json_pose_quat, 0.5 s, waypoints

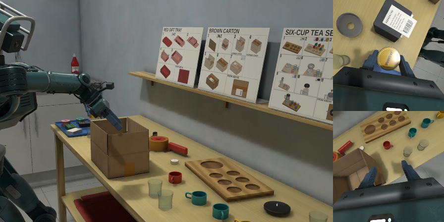R 507 -257 252, 67 0 -74, -1 -100 -1, 70. L 396 453 139, 24 -42 -88, -85 -52 1, 56. Base. Camera 462 -1701 616, 16 96 -21, 99 -16 1
{"right": {"position": [0.507, -0.257, 0.252], "rotation": [0.001, -0.934, 0.004, -0.358], "gripper": 0.070}, "left": {"position": [0.396, 0.453, 0.139], "rotation": [0.128, 0.845, -0.474, 0.213], "gripper": 0.056}, "base": [0.000, 0.000, 0.000]}

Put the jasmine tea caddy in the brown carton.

{"left": {"position": [0.431, 0.278, 0.233], "rotation": [0.133, 0.824, -0.512, 0.203], "gripper": 0.054}}
